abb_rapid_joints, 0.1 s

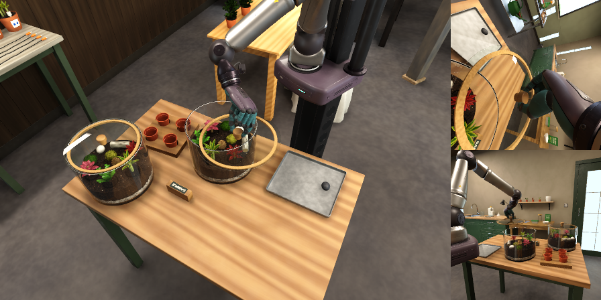R joints -38 30 -43 101 -106 -70 22, 538 172 287, 47 18 -86, -34 94 0, 14, tips 15 27 124, 15 66 125, 7 45 63, -10 43 56, -22 42 51. Torso joints 785. Base. Camera 924 678 930, -36 -55 -75, -81 59 -4
MoveAbsJ [-37.5,29.8,-43.3,100.6,-105.7,-69.7,22.0], vmax, fine, tool0;
g_MoveTo 13.6;
Set_thumb [15.4,27.0,124.0];
Set_index [15.2,65.8,124.9];
Set_middle [6.6,45.3,62.5];
Set_ring [-9.9,42.9,55.9];
Set_little [-22.0,42.1,50.5];
Set_torso [785.3];
Set_base [0.0,0.0,0.0];

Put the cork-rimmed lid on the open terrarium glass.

MoveAbsJ [-33.3,27.0,-46.0,103.0,-109.0,-73.4,19.2], vmax, fine, tool0;
g_MoveTo 0.0;
Set_thumb [17.1,59.7,110.2];
Set_index [20.9,33.8,110.1];
Set_middle [6.6,44.5,63.1];
Set_ring [-10.1,42.7,55.9];
Set_little [-21.4,41.3,50.9];
Set_base [-0.1,-0.1,0.0];
